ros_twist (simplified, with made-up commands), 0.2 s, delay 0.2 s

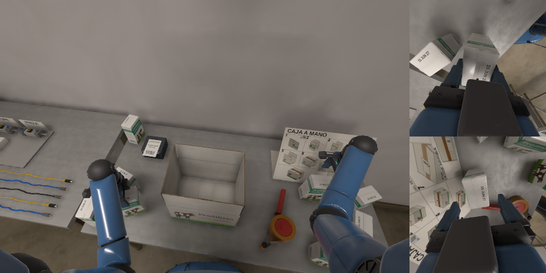R 488 -540 217, 0 0 -100, -100 9 0, 90. L 404 333 199, 0 -1 -100, -96 -28 0, 63. Base. Head 0 52. Camera 107 2 975, 62 0 -78, 0 -100 0

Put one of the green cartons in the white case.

right_twist: {linear: {x: 0.000, y: 0.000, z: 0.000}, angular: {x: 0.00, y: 0.00, z: 0.00}}
right_gripper: {position: 0.090}
left_twist: {linear: {x: 0.234, y: -0.146, z: 0.100}, angular: {x: 0.08, y: -0.30, z: 0.68}}
left_gripper: {position: 0.053}
cmd_vel: {linear: {x: 0.000, y: 0.000}, angular: {z: 0.00}}
head: {pan: 0.00, tilt: 0.00}
